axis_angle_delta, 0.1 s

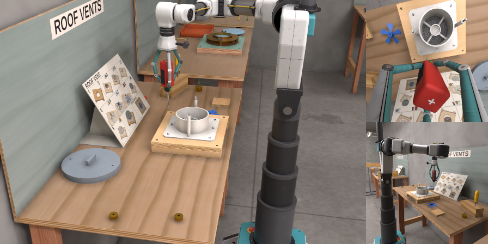R 494 -109 221, 0 -1 -100, 63 78 -1, 37, tips 0 -20 195, 23 13 198, -24 14 198. Base. Camera 63 1518 850, 20 -88 -43, -98 -22 0

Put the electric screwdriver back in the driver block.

position: -2.0 8.3 -0.1; rotation: 1.00 0.01 0.06 0.4; gripper: 5.5; thumb: 0.0 3.3 -1.3; index: -6.3 -2.9 -4.0; middle: 6.5 -3.0 -4.1
